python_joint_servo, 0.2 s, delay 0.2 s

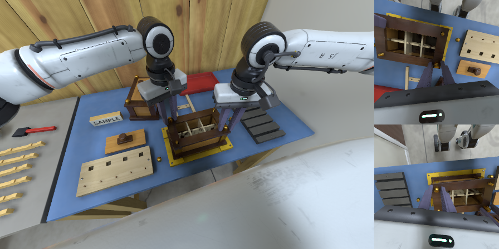R joints 97 63 -91 132 -84 92 84, 335 -235 981, 0 0 -100, 26 97 0, 27. L joints 93 2 -88 81 93 -93 -83, 434 -57 980, 0 0 -100, -31 95 0, 27. Torso joints 381. Base. Head -19 54. Camera 139 -24 1340, 56 -19 -81, -32 -95 0
right.servo_j([1.699, 1.097, -1.580, 2.296, -1.458, 1.607, 1.459])
right.gripper.move(0.027)
left.servo_j([1.623, 0.040, -1.528, 1.422, 1.621, -1.624, -1.442])
left.gripper.move(0.027)
torso.move(0.381)
base.move(0.000, 0.000, 0.000)
head.move(-0.330, 0.941)

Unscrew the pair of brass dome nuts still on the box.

right.servo_j([1.719, 1.096, -1.603, 2.298, -1.457, 1.598, 2.106])
right.gripper.move(0.000)
left.servo_j([1.630, 0.043, -1.536, 1.429, 1.625, -1.614, -2.082])
left.gripper.move(0.000)
